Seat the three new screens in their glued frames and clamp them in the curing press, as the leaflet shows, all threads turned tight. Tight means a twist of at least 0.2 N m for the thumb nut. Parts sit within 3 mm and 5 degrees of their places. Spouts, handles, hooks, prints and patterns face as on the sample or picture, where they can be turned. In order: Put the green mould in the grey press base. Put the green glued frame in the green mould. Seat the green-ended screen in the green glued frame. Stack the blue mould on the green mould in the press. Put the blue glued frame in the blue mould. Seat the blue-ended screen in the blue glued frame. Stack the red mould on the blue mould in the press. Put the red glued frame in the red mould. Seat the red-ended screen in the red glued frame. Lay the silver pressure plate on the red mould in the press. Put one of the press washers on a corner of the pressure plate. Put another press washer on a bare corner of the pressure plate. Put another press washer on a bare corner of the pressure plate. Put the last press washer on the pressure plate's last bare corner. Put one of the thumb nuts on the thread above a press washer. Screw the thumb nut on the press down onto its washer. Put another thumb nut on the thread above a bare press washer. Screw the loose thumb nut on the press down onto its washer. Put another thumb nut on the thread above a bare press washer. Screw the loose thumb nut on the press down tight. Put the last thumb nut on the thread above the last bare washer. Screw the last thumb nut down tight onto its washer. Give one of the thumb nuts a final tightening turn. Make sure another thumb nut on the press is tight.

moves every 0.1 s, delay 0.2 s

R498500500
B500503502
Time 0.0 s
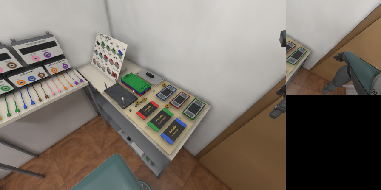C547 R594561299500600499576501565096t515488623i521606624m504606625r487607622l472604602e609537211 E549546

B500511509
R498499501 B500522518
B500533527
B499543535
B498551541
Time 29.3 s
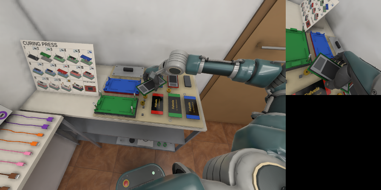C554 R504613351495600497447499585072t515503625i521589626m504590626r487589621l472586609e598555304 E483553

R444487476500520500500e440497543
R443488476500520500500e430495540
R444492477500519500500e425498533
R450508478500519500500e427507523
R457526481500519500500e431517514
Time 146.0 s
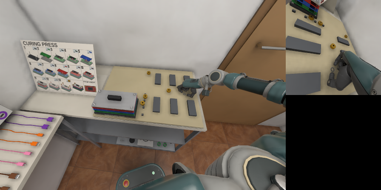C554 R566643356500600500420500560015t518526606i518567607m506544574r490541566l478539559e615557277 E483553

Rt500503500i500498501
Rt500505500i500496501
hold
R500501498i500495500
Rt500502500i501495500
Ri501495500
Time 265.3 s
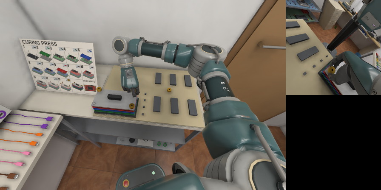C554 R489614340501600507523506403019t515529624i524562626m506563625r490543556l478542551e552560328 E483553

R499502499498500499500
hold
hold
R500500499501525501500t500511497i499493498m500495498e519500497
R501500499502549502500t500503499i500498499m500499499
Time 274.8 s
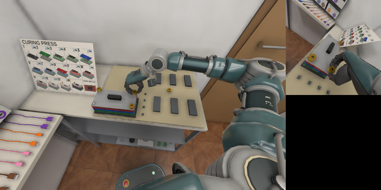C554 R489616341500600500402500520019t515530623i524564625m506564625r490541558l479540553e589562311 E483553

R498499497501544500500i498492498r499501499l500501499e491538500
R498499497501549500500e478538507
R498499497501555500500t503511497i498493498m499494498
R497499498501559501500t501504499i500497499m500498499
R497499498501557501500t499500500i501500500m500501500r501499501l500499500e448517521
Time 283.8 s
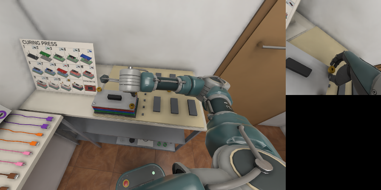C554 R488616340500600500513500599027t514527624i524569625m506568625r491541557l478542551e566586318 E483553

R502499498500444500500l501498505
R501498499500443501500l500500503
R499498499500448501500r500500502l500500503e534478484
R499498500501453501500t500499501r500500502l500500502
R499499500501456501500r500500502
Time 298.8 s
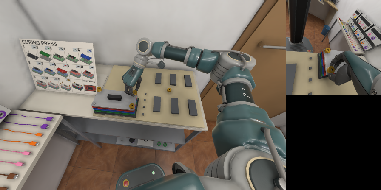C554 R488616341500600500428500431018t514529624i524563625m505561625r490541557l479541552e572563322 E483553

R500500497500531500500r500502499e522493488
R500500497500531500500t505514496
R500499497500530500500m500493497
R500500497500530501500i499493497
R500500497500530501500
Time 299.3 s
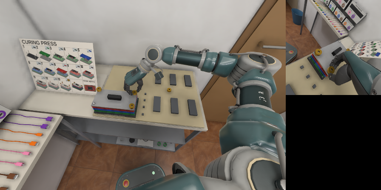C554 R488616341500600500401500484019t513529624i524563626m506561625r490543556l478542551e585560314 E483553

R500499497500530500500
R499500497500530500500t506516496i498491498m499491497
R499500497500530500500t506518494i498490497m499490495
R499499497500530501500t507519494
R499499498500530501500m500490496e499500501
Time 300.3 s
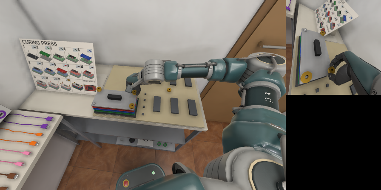C554 R489616341500600500434500575019t514529624i524562625m507563626r490543556l478542551e588559313 E483553

hold
hold
hold
R499499499500504499500t503522493i498489497m500488495
R499499499500508499500t503526490i498487495m500486493
R499499499500510500500t504527490m499485493
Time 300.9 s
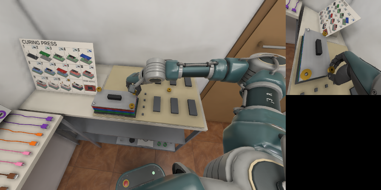C554 R489616341500600500427500568019t517529624i524563625m506562625r490543556l478542551e589559312 E483553

R499499499500509500500i497487496
R499499499500506500500t505528489i497488496
hold
hold
R500499499501506500500
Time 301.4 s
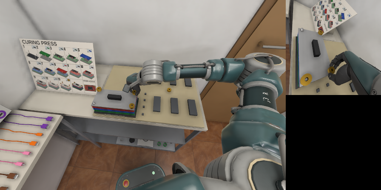C554 R489616341500600499437501578018t515529624i524562625m505562625r490543556l478542551e587560314 E483553

R500499499501511500500
R499499499500508500500
hold
R500499500500501500500
hold
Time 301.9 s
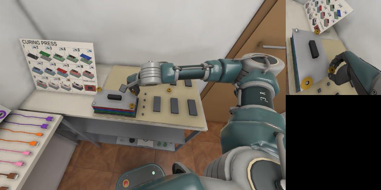C554 R489616341500600500445500583018t514529624i524562625m505562625r490543556l478542551e585560315 E483553

R500499499500502500500
R500499499500506500500
R499499499500510499500e493499505
R499499499501508499500
R500499499501504500500
hold
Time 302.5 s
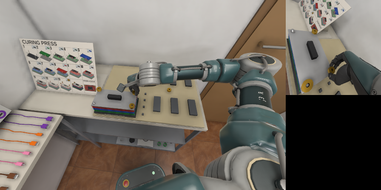C554 R489616341501600500453501588018t514529624i524562625m505562625r490543556l478542551e583560316 E483553

hold
R500499499500504500500
R500499499500507500500
R499499499500506500500
hold
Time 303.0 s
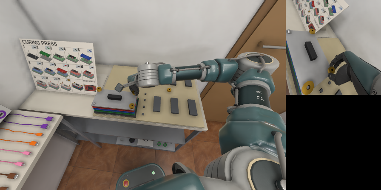C554 R489616341500600500458500591018t514529624i524562625m505562625r490543556l478542551e582561317 E483553

hold
Rt506521493i498491497m500488495
R499499498t502507498i499497499m500496498
Rt500499500i500501500m500501500
R500499498500498499500t500499500i500501500m500501500
R500499499500488499500t501499500i500502500m500501500
R500500500500477500500t501498500i500502500m500501500
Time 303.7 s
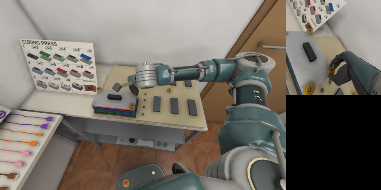C554 R489616341500600500460500592021t513528624i524563625m505564626r490543556l478542551e582561317 E483553

R500500500500472500500t501495500i500506500m500506500r500499501l500499501e517493489
R500500500500473500500t501495500r500498504l500499504
R499499499500483501500t501497500l500499503
R499499499500494501500t501500500m501501499r500499507l501499506
Rl501499504
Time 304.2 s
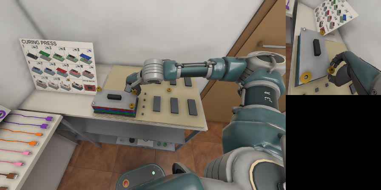C554 R489616341501600500429501570031t514523624i524569625m505569626r490542558l478541553e587558313 E483553

Rr500500504l501499504
Rr500500502
hold
Rt500502500i500498500m500498500r500500501
Rt500504500i500496500m500496500
R500500498500500499500i500496500
Rt500503500i500496500m500496500
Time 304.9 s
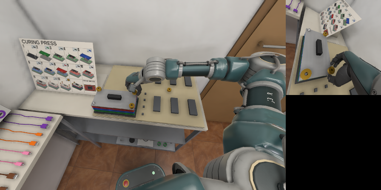C554 R489616341500600500425500567032t515524624i524570625m506570625r490541565l479539559e588558313 E483553

Rt500503500i500496500m500496500
Rt500503500i500495500m500496500
Ri499498499m500499499
Rt502515496i498493498m500494497r500500498l500500498
Rt503526491i498488496m499489495r500500497
R499499498500503500500t503529488i498486495m499487494l501500497
R499499499500506500500t504529489i498484495m499486495r500500497
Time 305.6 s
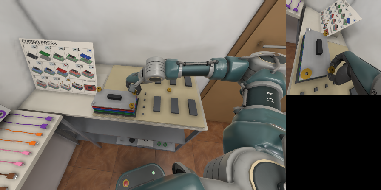C554 R489616341501600500425501567021t515529624i523564625m506564624r490541565l479539558e588558313 E483553

R499499499500509500500t503521493i498488496m500490496r500500497l501501497
R499499499500510500500t504522492i498487496m500489496
R499499499500511500500t505520494i498489497m500491497r500500497l500500498
R499499499500511500500t506522493l500500498
R499499499501507500500t506525491i498487496m500489495r500501497l500500498
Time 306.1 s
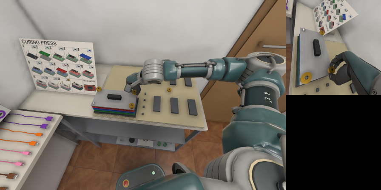C554 R489616341501600499435501576019t512530624i524563625m506563625r490540560l479540554e587559313 E483553

Rt507528489i498486495m500487494l500501498
Rt507529488i497486495m500486494
Rr499501499l500501499
R499499499500501500500l500501499
R500499499500504500500
R500499499500508500500r500501499
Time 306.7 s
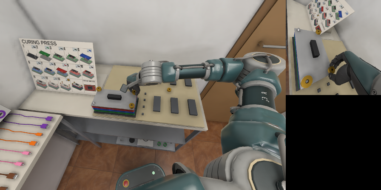C554 R489616341500600500442500581018t513530624i524563625m506563625r490542557l478541551e586559315 E483553

R500499499500509499500
R500499499500509499500
R500499499500506500500
hold
Rt509528489
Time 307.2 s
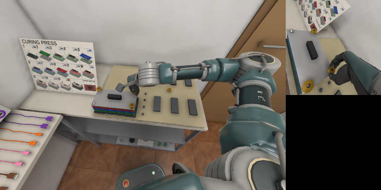C554 R489616341501600500453501588018t512530623i524563625m506564625r490543556l478541551e584560316 E483553

hold
R500499499500501500500
R500499499500506500500e497497502
R500499499500511499500
R500500499500509499500
Rt510528488i497485494m499485493
R500499499
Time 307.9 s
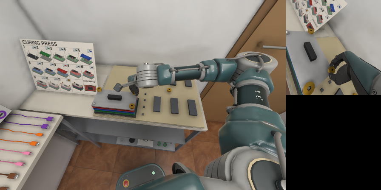C554 R489617340501600500462501593018t512530624i524562625m506564625r490543556l478541551e581561317 E483553

hold
hold
R500499499500504500500
R500499499500507500500
R500499499500506500500
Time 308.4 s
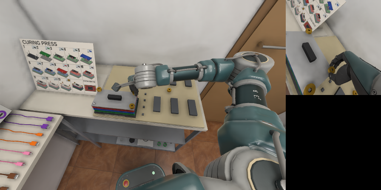C554 R489617340501600500463501593018t514530624i524563625m506563625r490543556l478541551e581561318 E483553

hold
hold
R500499499500505499500
R500499499501508499500
R500499499501506500500
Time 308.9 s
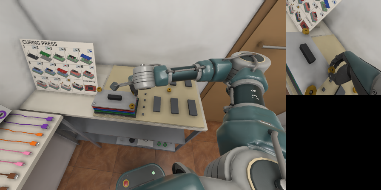C554 R489617340500600500469500595018t514530624i524563625m506563625r490543556l478541551e580561318 E483553

hold
hold
R500499499500504500500
R500499499500508500500
hold
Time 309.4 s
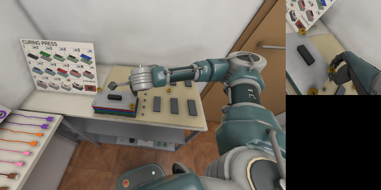C554 R489617340500600500477500597018t514530623i524563625m506563625r490543556l478541551e577562319 E483553

hold
hold
R501499499500501499500t505515496i499493498m500492497
Rt499500500i500499500m500499500
R500498499t500499500i500501500m500501500
Rt500499500i499502500m500502500
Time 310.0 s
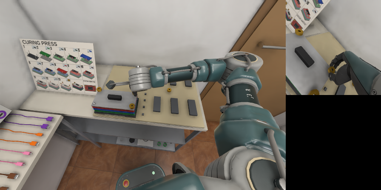C554 R489616340501600500483500599019t513530624i524563625m506564625r490543556l478541551e576562320 E483553

Rt501499500i499502500m500502500
R499497498t501498500i499502500m500503500
R499494498t501492500i500507500m500506500r500500503l500500502
R499492498t501494500i500507500m500506500r500499504l500499503
R499494499i500504500r500498507l501498506
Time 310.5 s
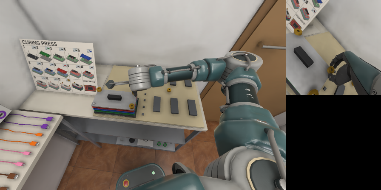C554 R489616341501600500484500599025t514527624i523567626m506567625r490543556l478541551e576562320 E483553

Ri500501500
Rr500500503l500500503
Rm501500500r500500502l500500502
R501500499500499500500r500500502l500500502
R507501501500496500500
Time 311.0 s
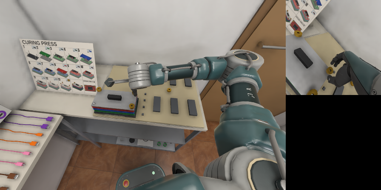C554 R489614341501600500483500599037t514521624i523573626m506572625r490541563l478540557e576561320 E483553

R515504505500491500500r500500502
R529508510500482500500l501500501e545496472
R541512515500475500500e555494460
R547513517499472500500e553494455
R547514517499471500500e544492457
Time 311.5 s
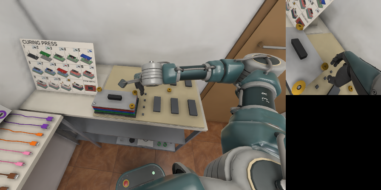C554 R501617345501600500459501591037t514521624i523573626m507572625r490541566l479539560e592559309 E483553

R544512516500473500500e531492465
R540511515500475500500
R537510514500476501500
R537511514501477500500
R537511514501477500500
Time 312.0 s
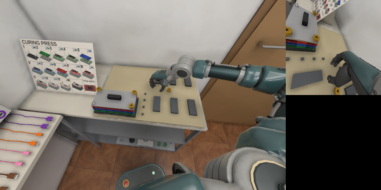C554 R522623353501600499424502565037t514521624i523573626m507572625r490541566l479539560e606556295 E483553

R535510513500477500500
R527507509500482501500
R516504505500488501500
R507501502501494500500
hold
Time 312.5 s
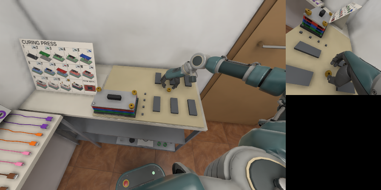C554 R540628360500600499406500533037t514521624i523573626m507572625r490541566l479539560e608558290 E483553

R499499498500499499500
hold
hold
R500500499
R500503499
R500507499
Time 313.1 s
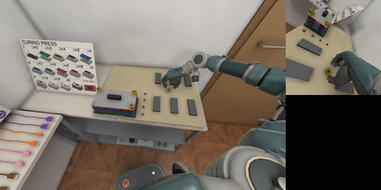C554 R541629360500600500404501529037t514521624i523573626m507572625r490541566l479539560e608558291 E483553

R500511499
R499513499
R499512498
R500509498t501502501i500497500m500497500
R500504499t501504501i500494500m500495500
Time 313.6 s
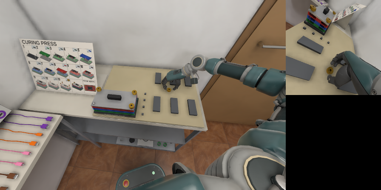C554 R541633361501600500404501529037t514521624i523573626m507572625r490541566l479539560e607559292 E483553

R499502499t500504500m500495500
Rt500506500i500494500m500495500
Rt500505500i500494500m500495500
Rt500505500i500494500m500494500
Rt500500499m500499500
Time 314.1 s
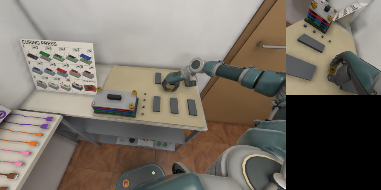C554 R541636360501600500404501529026t515526624i523566626m507567626r490541566l479539560e607560292 E483553

Rt501507498i500497499m499498499r500500499l500500499
Rt501514496i499496498m499496497r500500497l500500497
Rt502518495i499494497m499493497
Ri499493497m500493497r500500497l501500497
R499497499t501515496i499492497r500500497l501500498
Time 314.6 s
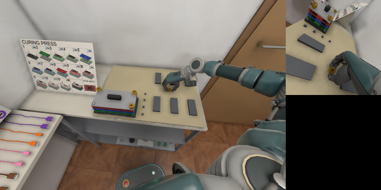C554 R542636360501600500404501529020t515528624i524563626m506564625r490541565l479540558e607560292 E483553

R499492499l501500498
R499483499500499500500r500500497l500500498
R498468499500491499500
R494456497500481499500r500501497l500500498e495490509
R481452493499475498500
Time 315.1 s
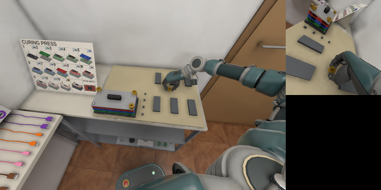C554 R541633360501600499404501528019t515529624i524563625m506564625r490540561l479540555e607559292 E483553

R467455489500472498500
R454469484500471498500r500501498l500501499
R446483480500472498500
R442492479500472498500e465497535
R441495479500472498500r499501499l500501499e460496535
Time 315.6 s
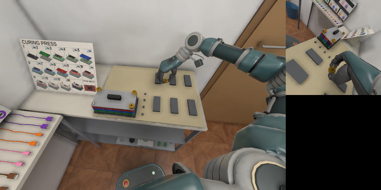C554 R525610355504600501402504479019t515529624i524563625m506564625r490542557l479540552e597555305 E483553

R441496479501472498500e455498534
R442496478501472498500e451499531
R442495478501472499500e446499529
R442495478501472499500e442499525
R442496479501472499500e437499521
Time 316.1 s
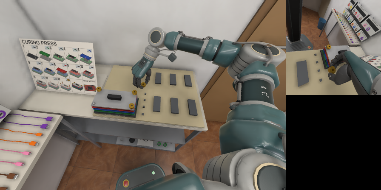C554 R497608346506600504424508436019t515529624i524563625m506564625r490543556l478541551e578553319 E483553

R442496479501472500500e435500516
R442496479502472500500e433499510
R442496478502472500500e430496504
R442496478502472500500
R444497479502472500500
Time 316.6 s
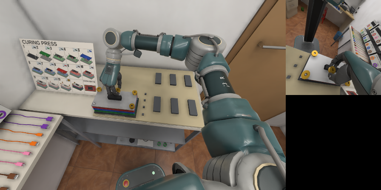C554 R466606335504600509467510406019t515529624i524563625m506564625r490543556l478541551e544553329 E483553

R450504481502474500500
R459511485502478500500e444505484
R477515491501485500500e465505488
R492515496501493500500
R500509499
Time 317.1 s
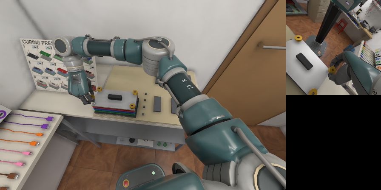C554 R438608326499599513516513402019t515529624i524563625m506564625r490543556l478541551e509553324 E483553

hold
hold
hold
R500500499
hold
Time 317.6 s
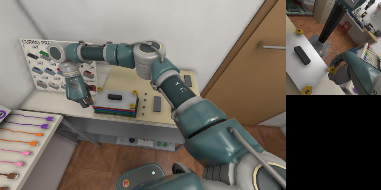C554 R436612325498599513522514403019t515529624i524563625m506564625r490543556l478541551e505555323 E483553

hold
hold
hold
R500499499500499500500
hold
R500499498500500500500
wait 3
R502501499501500501500
R504502499502500501500
R505502498503500502500
